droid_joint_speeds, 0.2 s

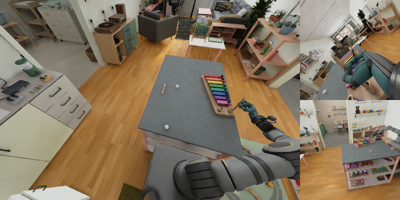R joints 67 64 22 69 75 72 -36, 550 -277 130, 41 91 -1, 91 -41 -10, 2, tips 17 28 91, 17 47 91, 5 37 53. Torso joints 515. Base. Head 15 52. Camera 38 177 663, 58 16 -80, 26 -97 0

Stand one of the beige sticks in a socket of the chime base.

[0.03, 0.17, 0.09, -0.11, 0.08, 0.11, -0.10, 1.00, 0.000, 0.000, 0.000, 0.000, 0.000, 0.000, 0.000, 0.000, 0.000, 0.001, 0.000, 0.000, 0.00, 0.00, 0.00]
